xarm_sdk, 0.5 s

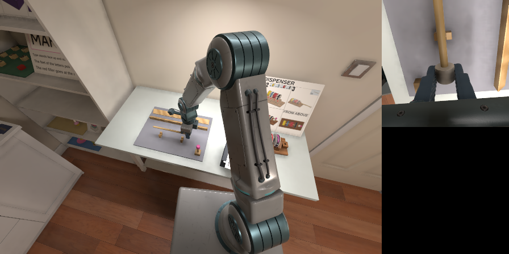R 458 216 889, 0 1 -100, 99 -16 0, 24. Base. Camera -3 158 1568, 60 6 -80, 10 -99 0
arm.set_servo_cartesian([457.9, 215.7, 889.3, 179.9, -0.3, 81.0])
arm.set_gripper_position(187)
base.move(0.0, 0.0, 0.0)

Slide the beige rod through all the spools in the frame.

arm.set_servo_cartesian([457.5, 116.3, 932.3, 179.8, -0.1, 81.7])
arm.set_gripper_position(0)
base.move(-0.1, 0.0, 0.0)
